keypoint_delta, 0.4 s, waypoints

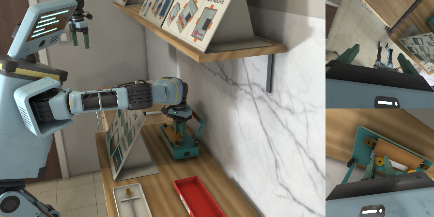R 42 703 1424, 0 100 0, -78 0 62, 24. L -443 344 1774, 0 100 0, 67 0 -75, 110. Base. Camera 799, -2 38 93, 100 5 0

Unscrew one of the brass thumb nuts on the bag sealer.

R500499499484501535515501468 L500500500 B500500500
